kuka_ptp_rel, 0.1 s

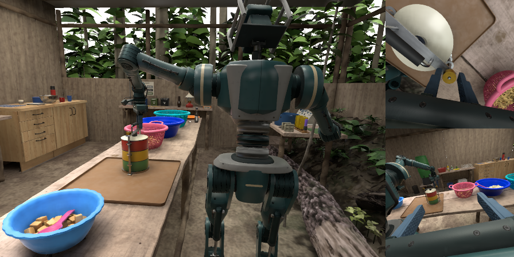R joints 29 34 6 108 -59 87 -47, 411 -179 436, 2 100 -7, 100 -1 8, 110. L joints 43 119 -68 108 -75 64 113, 232 577 227, 1 1 -100, 84 54 1, 33. Torso joints 441. Base. Camera -921 152 459, 97 11 -20, 11 -99 2

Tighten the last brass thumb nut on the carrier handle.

R: PTP_REL {A1 0.04, A2 0.03, A3 0.02, A4 0.08, A5 0.03, A6 -0.03, A7 0.09}
L: PTP_REL {A1 -0.89, A2 0.37, A3 0.37, A4 0.13, A5 0.56, A6 -0.68, A7 12.39}
